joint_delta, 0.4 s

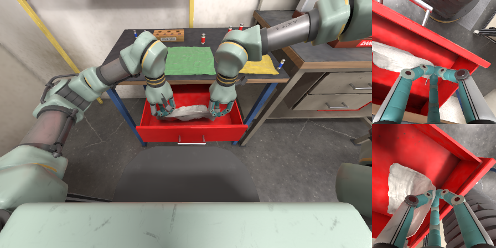R joints 120 27 -124 115 -94 75 55, 436 -138 783, 0 0 -100, -100 0 0, 0, tips 0 -6 148, 8 6 149, -6 6 148. L joints 76 25 -65 113 -153 145 173, 436 79 783, 0 0 -100, -83 56 0, 1, tips 0 8 144, 8 -2 143, -8 -6 145. Torso joints 162. Base. Head 0 55. Camera 97 -17 1189, 57 1 -82, 0 -100 -1

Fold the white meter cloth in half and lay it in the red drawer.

R472487494491481483519516t500519489i477485483m521485484 L473510494504487479501499t500490494i487505492m514509490 B500500500
